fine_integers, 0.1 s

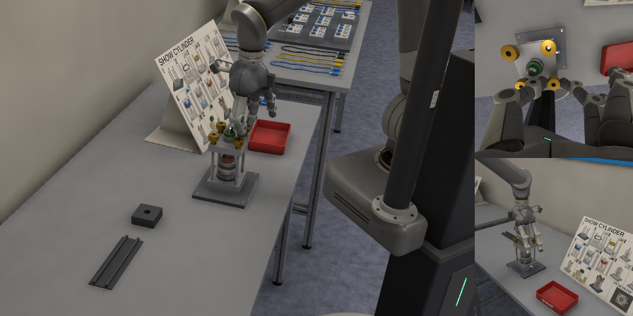R 389 230 176, 0 0 -100, 56 -83 0, 20, tips 0 -23 175, 30 106 171, 0 20 178, -30 106 171. Base. Camera -653 909 824, 72 -46 -51, -51 -86 6
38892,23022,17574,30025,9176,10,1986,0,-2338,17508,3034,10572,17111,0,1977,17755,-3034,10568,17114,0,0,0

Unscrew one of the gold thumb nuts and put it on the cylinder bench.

38863,23062,17600,29818,9836,11,489,0,-1702,17278,3034,9960,17456,0,670,17282,-3034,9956,17459,-2,0,-3
